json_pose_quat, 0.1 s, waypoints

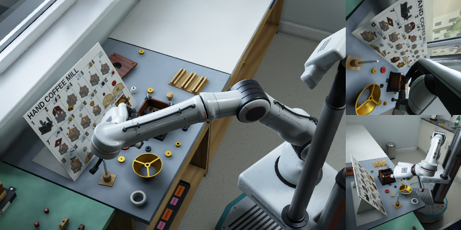R 429 450 168, -6 -64 -77, 100 -9 0, 10, tips 25 44 154, 25 88 156, 9 62 105, -14 57 93, -31 55 85. Base. Camera -440 980 1389, 52 -42 -74, -63 -78 -1
{"arm": {"position": [0.429, 0.450, 0.168], "rotation": [0.229, 0.695, 0.633, -0.252], "gripper": 0.010, "thumb": [0.025, 0.044, 0.154], "index": [0.025, 0.088, 0.156], "middle": [0.009, 0.062, 0.105], "ring": [-0.014, 0.057, 0.093], "little": [-0.031, 0.055, 0.085]}, "base": [0.000, 0.000, 0.000]}

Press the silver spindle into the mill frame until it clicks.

{"arm": {"position": [0.435, 0.489, 0.167], "rotation": [0.303, 0.619, 0.672, -0.272], "gripper": 0.011, "thumb": [0.025, 0.043, 0.154], "index": [0.025, 0.089, 0.157], "middle": [0.009, 0.062, 0.106], "ring": [-0.015, 0.057, 0.093], "little": [-0.030, 0.055, 0.084]}}
